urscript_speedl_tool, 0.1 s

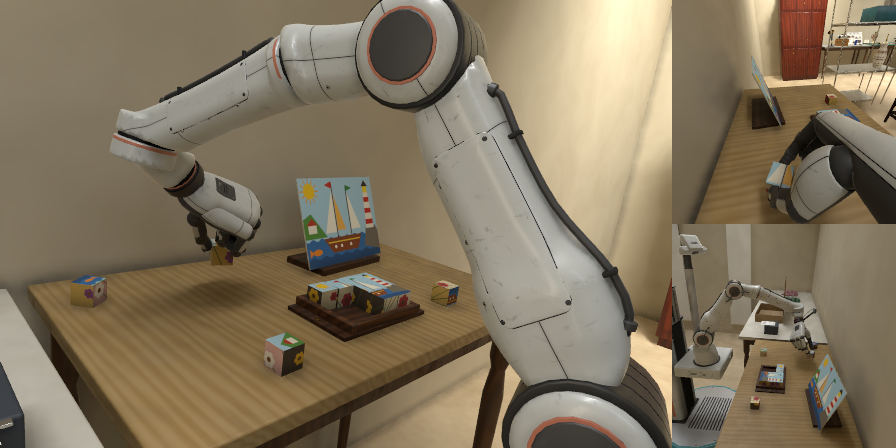R -193 253 864, -20 82 54, 94 0 35, 17, tips 21 40 176, 22 95 178, 9 62 92, -14 59 81, -31 59 74. Base. Camera 349, 2 21 98, 99 -11 0

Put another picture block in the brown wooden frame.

speedl(in_tool([-0.030, 0.054, -0.037, 0.22, 0.01, -0.59]), a=5)
rq_move(251)
set_thumb([0.000, 0.000, 0.000])
set_index([0.000, 0.000, 0.000])
set_middle([0.000, 0.005, -0.015])
set_ring([0.000, 0.000, 0.000])
set_little([0.000, 0.000, 0.000])
set_base([0.000, 0.000, 0.00])
